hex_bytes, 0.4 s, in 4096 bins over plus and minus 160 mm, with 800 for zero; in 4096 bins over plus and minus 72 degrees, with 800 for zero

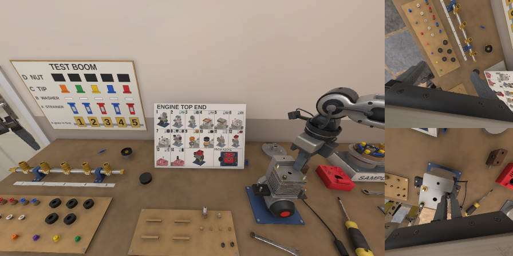R 329 345 311, 0 100 1, 88 -1 47, 9. L -415 231 220, -15 96 25, 63 -10 77, 110. Base. Camera 542, 0 55 83, 100 0 0

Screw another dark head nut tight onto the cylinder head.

8197C68017FB7FDCF5FEE800800800800800800000800800800
